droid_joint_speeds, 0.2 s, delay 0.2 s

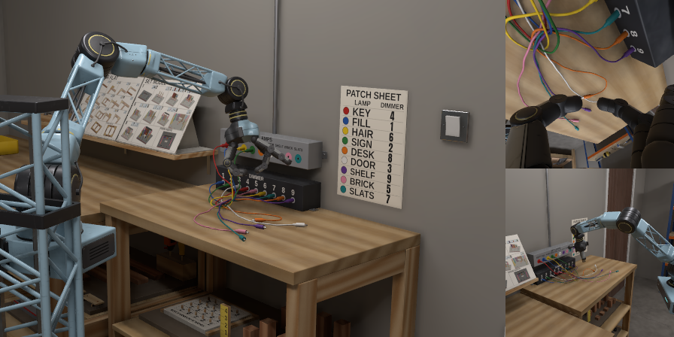R joints -22 48 -61 85 25 66 33, 748 -263 134, -10 -30 -95, 35 -91 25, 23, tips 0 -24 158, 30 125 157, 0 22 160, -30 125 157. Torso joints 410. Base. Camera -1297 -1089 573, 91 37 -19, 38 -93 1

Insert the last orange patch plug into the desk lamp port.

[0.31, 0.18, -0.10, -0.15, 0.36, 0.55, 1.02, 0.85, 0.000, 0.000, 0.000, 0.000, 0.000, 0.000, 0.000, 0.000, 0.000, 0.000, 0.000, 0.000, -0.002, 0.000, 0.000, 0.00]
